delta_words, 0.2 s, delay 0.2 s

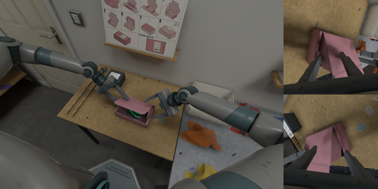R 56 658 363, -56 81 18, 45 48 -75, 93. L -110 676 430, 61 75 -26, 79 -61 9, 65. Base. Camera 791, 1 82 58, 100 -1 0

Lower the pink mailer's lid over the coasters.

R right 13 up 38 away 26 tipnear 31 cw 19 tipleft 7 open 7 L right 0 close 1 B500500500
